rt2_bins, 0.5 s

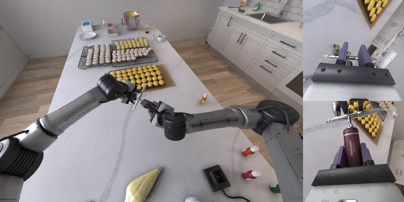R 544 -119 176, 85 14 -51, 48 -60 64, 39. L 650 -43 187, 42 -49 -76, 43 -63 64, 30. Camera 234 -20 619, 62 -17 -77, -26 -97 0

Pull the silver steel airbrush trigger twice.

0 128 128 128 128 128 128 255 131 124 132 128 128 128 174
